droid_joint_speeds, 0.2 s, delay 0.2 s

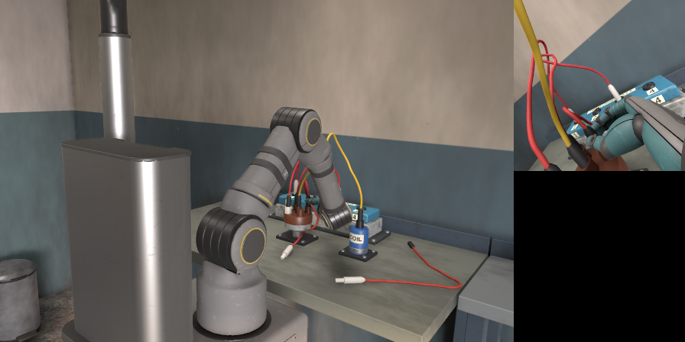R joints 2 37 3 107 126 56 -67, 589 173 125, 16 98 -16, 99 -16 -3, 6, tips 12 32 103, 18 50 104, 6 51 105. Torso joints 518. Base. Camera -478 -504 463, 75 63 -19, 64 -77 1

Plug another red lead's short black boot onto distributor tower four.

[0.00, 0.00, 0.00, -0.01, 0.00, -0.01, 0.01, 0.85, -0.001, -0.008, 0.002, -0.001, 0.009, 0.001, 0.005, 0.014, 0.002, 0.000, 0.000, 0.000, 0.00]
